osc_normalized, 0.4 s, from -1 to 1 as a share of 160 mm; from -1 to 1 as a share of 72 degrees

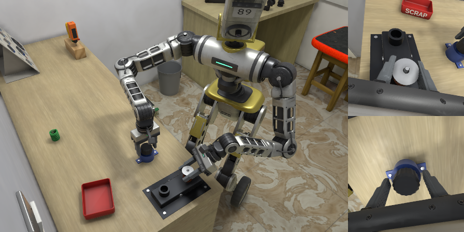R 457 -149 58, 0 0 -100, 93 -36 0, 68. L 483 57 74, 63 -51 -58, -63 -78 0, 42. Base. Camera 1056 386 961, -62 -41 -67, -56 83 1

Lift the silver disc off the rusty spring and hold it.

[0.000, 0.001, 0.134, 0.000, 0.000, 0.000, -0.23, 0.000, -0.004, 0.099, 0.000, 0.000, 0.004, 0.42, 0.000, 0.000, 0.000]
